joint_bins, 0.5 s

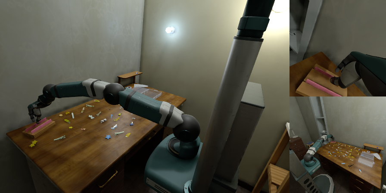R joints -17 68 37 35 10, 830 250 806, 3 12 -99, 99 14 5, 9, tips 15 30 124, 15 64 125, 6 44 75. Torso joints 484. Base. Camera -67 573 1342, 47 -79 -41, -84 -54 8

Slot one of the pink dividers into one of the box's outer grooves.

128 131 130 123 128 23 128 128 128 128 128 128 128 128 128 128 128 128 128
